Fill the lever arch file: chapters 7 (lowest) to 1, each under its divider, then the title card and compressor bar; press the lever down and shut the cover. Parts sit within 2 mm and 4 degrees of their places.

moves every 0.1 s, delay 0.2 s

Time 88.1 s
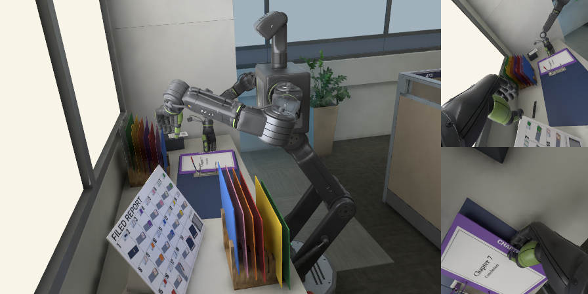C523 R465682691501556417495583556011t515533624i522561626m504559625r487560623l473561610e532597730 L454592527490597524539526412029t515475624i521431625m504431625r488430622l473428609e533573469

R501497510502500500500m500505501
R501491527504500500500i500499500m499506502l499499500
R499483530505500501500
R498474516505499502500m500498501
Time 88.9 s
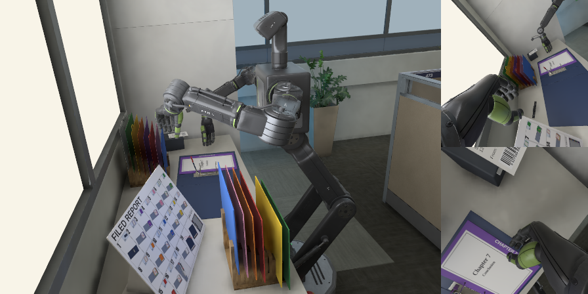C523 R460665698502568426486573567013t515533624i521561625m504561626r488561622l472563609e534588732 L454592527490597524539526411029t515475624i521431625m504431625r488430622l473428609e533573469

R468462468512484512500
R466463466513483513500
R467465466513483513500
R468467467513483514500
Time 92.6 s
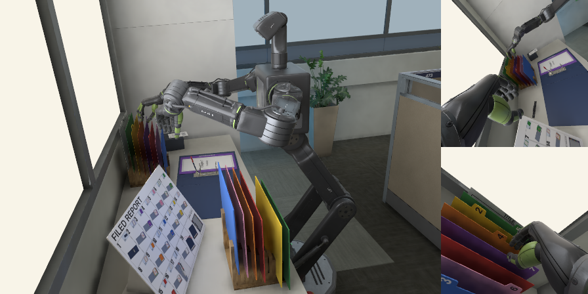C523 R397619653459591494410458486013t515533624i521561625m504561626r488561622l472563609e495601710 L454592527490597524539526412029t515475624i521431625m504431625r488430622l473428609e533574469

R500512501
R501514501
R501513501t500505500i500496501m500498502r500495500l500495500
R500513501i500496500m500497501
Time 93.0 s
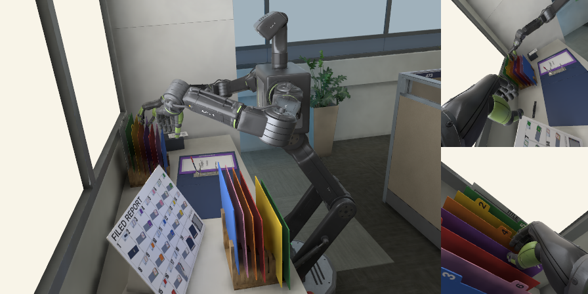C523 R397622653457590493411456486011t515533624i521561625m504558624r488561622l472563609e496602710 L455591527490597524539526412029t515475624i521431625m504431625r488430622l473428609e533574469

Rt500505500i500495500r500495500l500495500
Rt500505500i500493500m500494500r500495500l500495500
Rt500505500i500495500m500495500r500495500l500495500
Rt500501499i500497499m500501500r500494500l500494500
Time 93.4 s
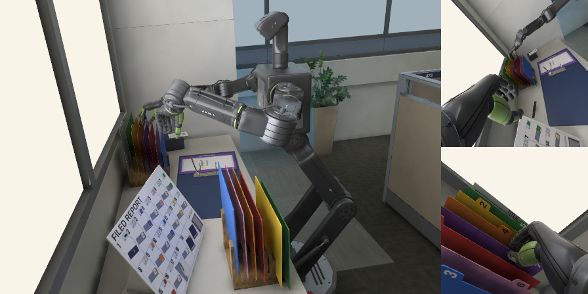C523 R397624653457590493411456486003t515538625i521556626m504555625r488556622l472557609e496603710 L455592527490597524539526412029t515475624i521431625m504431625r488430622l473428609e533574469

Rt502517493i499493496m500499498r500497499
Rt504532484i499486493m501496497r501495498l501498500
Rt506541476i498482490m501492495r501493497
Rt506539477r501493497
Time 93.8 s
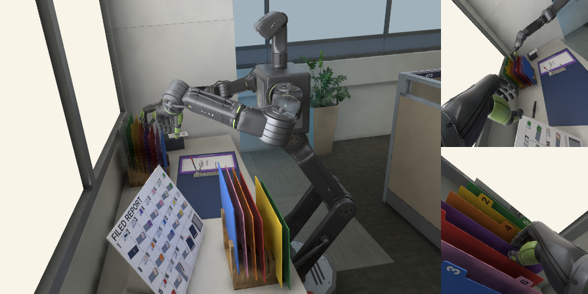C523 R397625653458591493411457486000t515539624i521552625m504552624r487553622l472552609e496603710 L454592527490597524539526412029t515475624i521431625m504431625r488430622l473428609e533574469

Ri497482491m500491495l500498499
Rt505537478r501492496
hold
hold
hold
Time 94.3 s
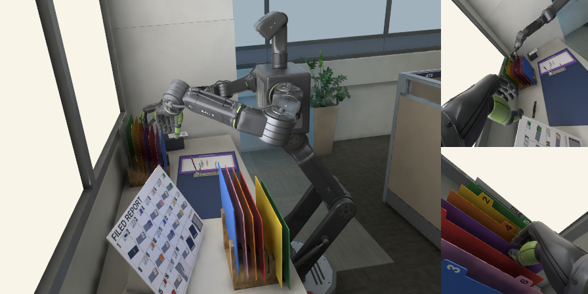C523 R397625653458591494410458485000t515541623i520552625m503552624r487553622l472552609e496603710 L454592527490597524539526412029t515475624i521431625m504431625r488430622l473428609e533574469

R500498501
R499494501500501499500
R498485501500500496500
R498474501501498494500
R497463500502497490500
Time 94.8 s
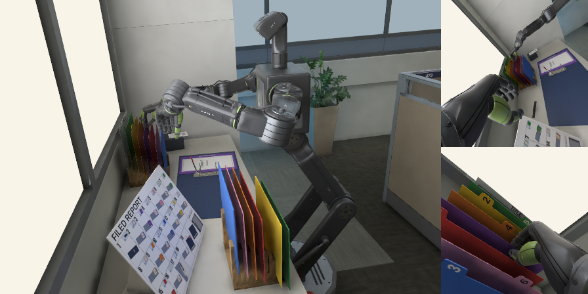C523 R397624653461592494409461485000t514541623i520552625m503552624r486553622l471552609e495601710 L454592527490597524539526412029t515475624i521431625m504431625r488430622l473428609e533574469

R496456500503496486500
R497448501502494485500
R498444502500493487500
R499442504498492491500t505535479i500479490l501499500
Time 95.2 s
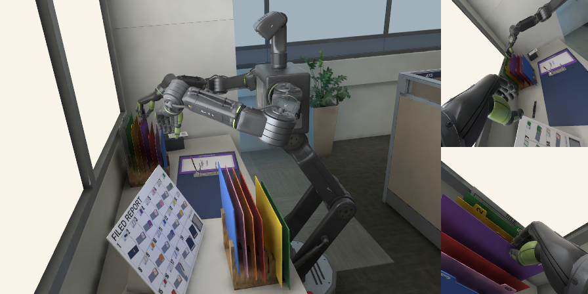C523 R396610653477597495405476478000t515542623i520552625m503552624r487551621l472551609e487590705 L454592527490597524539526412029t515475624i521431625m504431625r488430622l473428609e533574469

R500441505495492495500
R501439506493493498500i500478489r501498499
R501440507493493499500e492468487
R500447507494493499500e495468487
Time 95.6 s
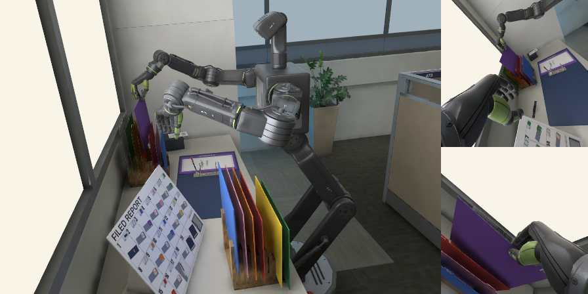C523 R396585655489599489406486468000t515543623i520554625m503551623r487548620l473550609e481577699 L454592527490597524539526412029t515475624i521431625m504431625r488430622l473428609e533574469

R500456505494495500500
R501468503496497500500
R501479503497498500500
R501489502
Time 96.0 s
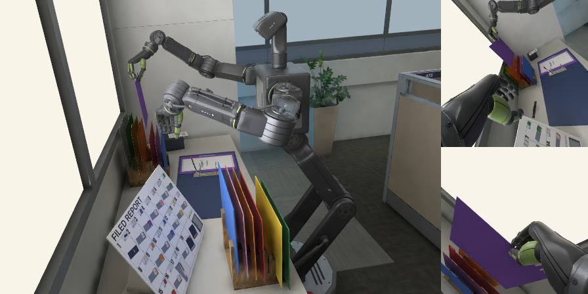C523 R396563656492597478410484461000t515543623i520553625m503551623r488548620l473550609e479565694 L454592527490597524539526412029t515475624i521431625m504431625r488430622l473428609e533574469

Rr500499500
R501499501500500500500
hold
hold
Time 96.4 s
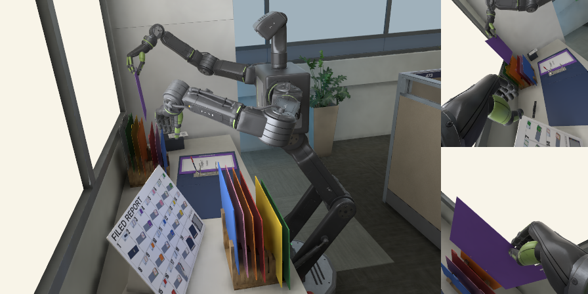C523 R396560657492597477410483460000t515543623i520553625m503551623r488549621l473550609e478564693 L454592527490597524539526412029t515475624i521431625m504431625r488430622l473428609e533574469

R506504504501502499500
R511509507501504497500
R517516512502507494500
R522523516502509491500
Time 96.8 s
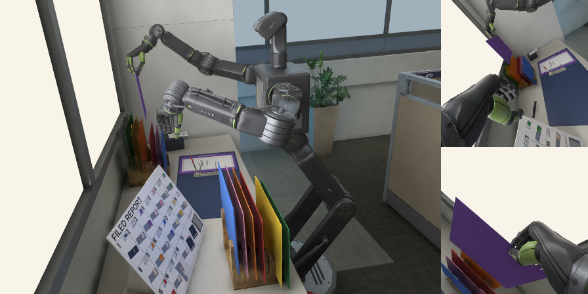C523 R398562658493597478409485462000t515543623i520553625m503551623r488549621l473550609e480565695 L454592527490597524539526412029t515475624i521431625m504431625r488430622l473428609e533574469

R529531521503512488500
R534537525504515486500
R537540527505516485500t503535480r501497499
R538541527504516484500
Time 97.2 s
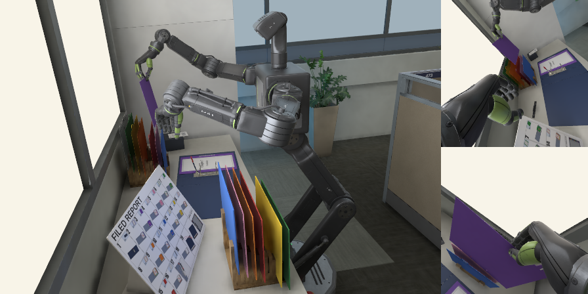C523 R410576666506598483402502479000t515543623i520553625m503551623r488549621l473550609e486572706 L454592527490597524539526412029t515475624i521431625m504431625r488430622l473428609e533574469

R537540525502516484500
R535539524500517484500e523512521
R532538522497517484500e523510519
R530536520494516485500e524509518
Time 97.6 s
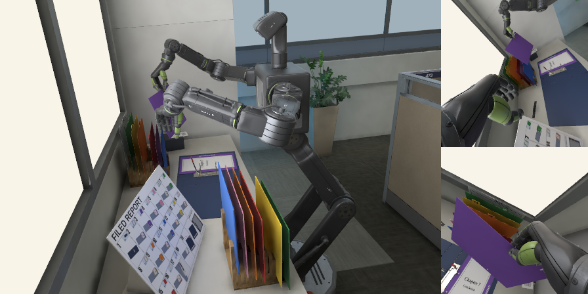C523 R426594677524595482403525504000t515543623i520553625m503551623r488548621l473550609e496579716 L454592527490597524539526412029t515475624i521431625m504431625r488430622l473428609e533574469

R528534517490516486500
R527534515487517487500
R526533514486518488500
R526532514486518488500
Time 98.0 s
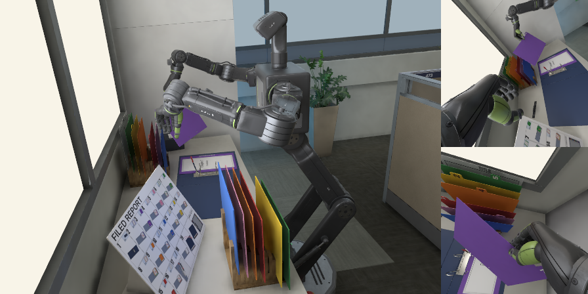C523 R437607683535587465413544520000t515543623i520553625m503551623r488548621l473550609e509583724 L454592527490597524539526412029t515475624i521431625m504431625r488430622l473428609e533573469

R526533514486518487500
R526533514486517487500
R527534513485518488500
R528534513485518488500
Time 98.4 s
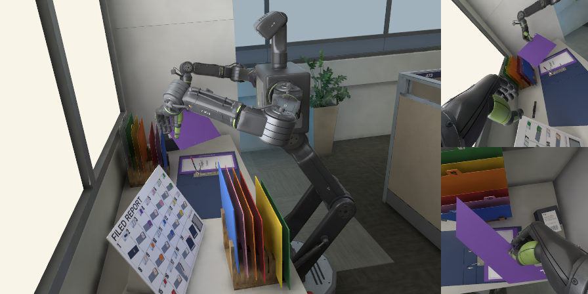C523 R449623688536567435432567530000t515543623i520553625m503551623r488548621l473550609e523584730 L454592527490597524539526412029t515475624i521431625m504431625r488430622l473428609e533573469

R528534513486517488500
R527534513486517488500
R528534512486518488500
R528534512486518488500
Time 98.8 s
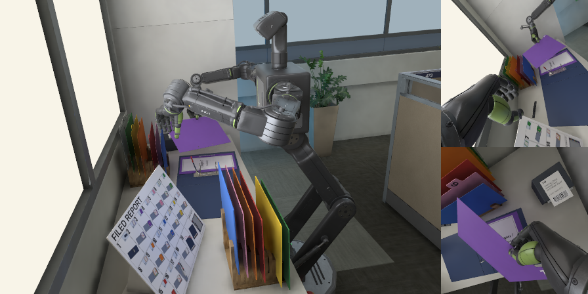C523 R459636692528547416450582529000t515542623i520553625m503551623r488548621l473550609e535581733 L454592527490597524539526412029t515475624i521431625m504431625r488430622l473428609e533573469

R527533511487517488500
R525533509488515489500
R522532504490513491500
R517529500492510494500t502535479m502493497r500499499
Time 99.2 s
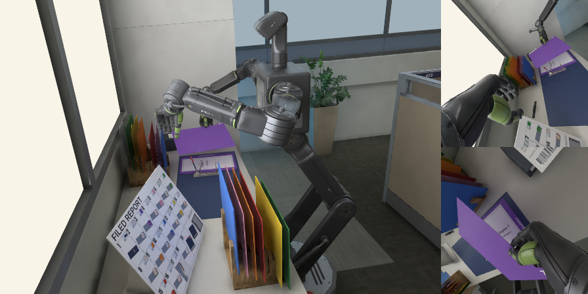C523 R471652697508522403475595519000t515542623i520553625m503550623r488548621l473550609e539579734 L454592527490597524539526411029t515475624i521431625m504431625r488430622l473428609e533573469

R511524497495506496500
R506519495
R504513494499501499500
R502508496
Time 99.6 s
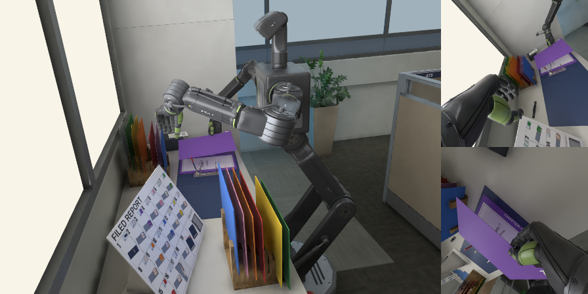C523 R475662696500513401483598513000t515542623i520553625m505551623r488548620l473550609e537583733 L454592527490597524539526411029t515475624i521431625m504431625r488430622l473428609e533573469

R501503498
R501500499
hold
hold
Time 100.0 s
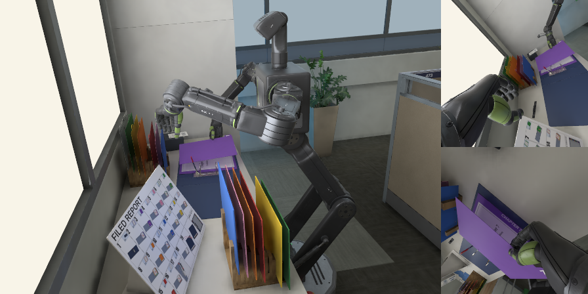C523 R475665695499513401484598513000t515542623i520553625m505551624r488548620l473550609e537584733 L454592527490597524539526411029t515475624i521431625m504431625r488430622l473428609e533573469

hold
hold
R500498499
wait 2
Rm500493497r500499500
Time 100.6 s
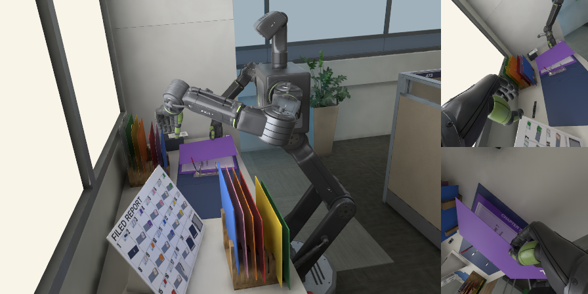C523 R475665695499513401484598513000t515542623i520553625m505551624r488548620l473550609e537584733 L454592527490597524539526411029t515475624i521431625m504431625r488430622l473428609e533573469

hold
hold
hold
hold
hold
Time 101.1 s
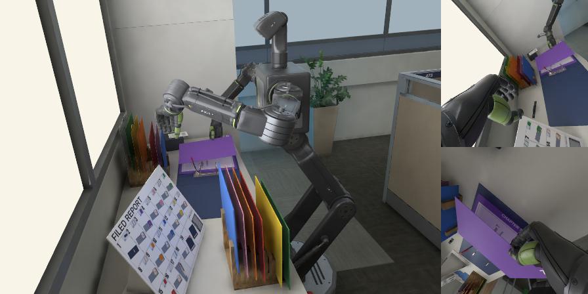C523 R475665695499513401484598513000t515542623i520553625m505551624r488549621l473550609e537584733 L454592527490597524539526411029t515475624i521431625m504431625r488430622l473428609e533573469

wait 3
R502501494501500503500
R503504490502500506500
R503504490502501505500
R503503493502501503500
R502505497501500502500
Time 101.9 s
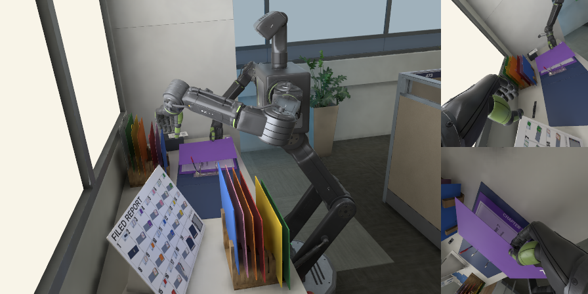C523 R475667692498515401478596515000t515542623i520553625m505551624r488549621l473550609e537583733 L454592527490597524539526411029t515475624i521431625m504431625r488430622l473428609e533573469

R501508501
R500509502
R501509501
R501510500503500500500
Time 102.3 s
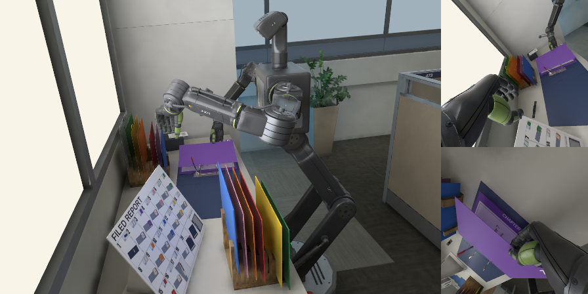C523 R476671691498516401477596516000t515542623i520553625m505551624r488549621l473550609e537585733 L454592527490597524539526411029t515475624i521431625m504431625r488430622l473428609e533573469

R501512499506500500500
R501513499509500500500
R501513499513500500500
R500510499518500500500
